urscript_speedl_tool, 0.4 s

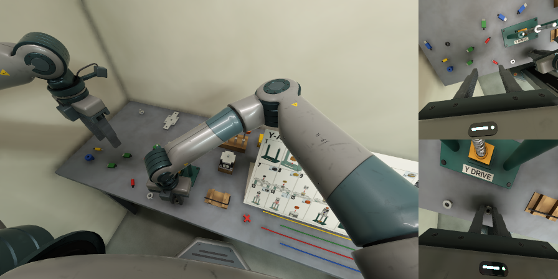R -122 607 203, 0 100 0, 99 0 -15, 22. L -330 392 326, 0 100 0, 89 0 -45, 60. Base. Head 9 50. Camera 1399, 0 77 64, 100 0 0

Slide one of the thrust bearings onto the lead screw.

speedl(in_tool([0.002, -0.002, -0.048, 0.00, 0.00, 0.00]), a=5) # right
rq_move(255) # right
speedl(in_tool([0.000, 0.000, 0.000, 0.00, 0.00, 0.00]), a=5) # left
rq_move(136) # left
set_base([0.000, 0.000, 0.000])
set_head([0.00, 0.00])
